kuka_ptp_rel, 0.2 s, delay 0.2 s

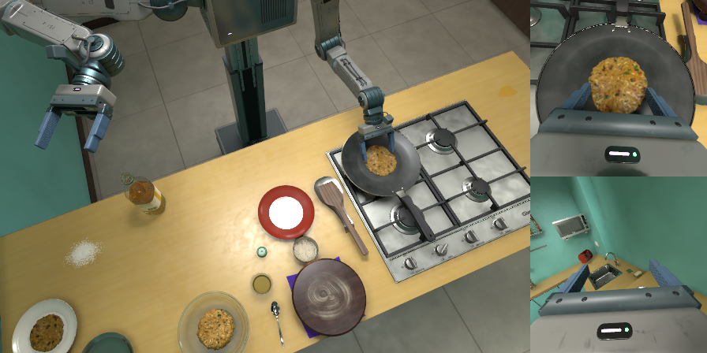R joints 12 106 132 24 -72 -79, 533 -530 633, 85 -53 -7, -53 -82 -19, 110. L joints -2 12 108 12 -62 1, 574 296 66, 70 -4 -72, -5 -100 0, 100. Torso joints 941. Camera 974 -273 1167, -39 12 -91, 37 93 -4

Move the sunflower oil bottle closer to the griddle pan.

R: PTP_REL {A1 0.06, A2 -0.02, A3 0.05, A4 0.02, A5 -0.05, A6 -0.04}
L: PTP_REL {A1 0.07, A2 2.39, A3 5.04, A4 2.42, A5 -4.21, A6 0.78}
L: GRIP(106.9)
